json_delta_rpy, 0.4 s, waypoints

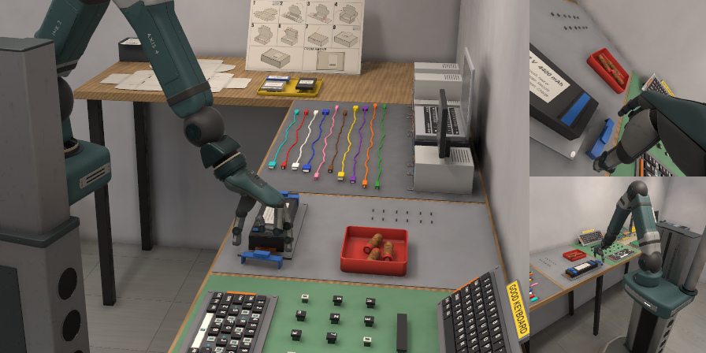R 14 -489 47, -14 -2 -99, 8 -100 1, 57, tips 15 -2 125, 15 96 125, 6 43 74. Base. Camera -1256 -999 681, 87 35 -35, 37 -93 0

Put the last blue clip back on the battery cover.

{"arm": {"position": {"x": -1.2, "y": 1.2, "z": -27.6}, "rotation": {"roll": -0.1, "pitch": 0.2, "yaw": 0.0}, "thumb": {"thumb_x": -0.4, "thumb_y": 0.5, "thumb_z": -0.4}, "index": {"index_x": 0.1, "index_y": -0.5, "index_z": 0.1}, "middle": {"middle_x": 0.0, "middle_y": 0.0, "middle_z": 0.1}}}
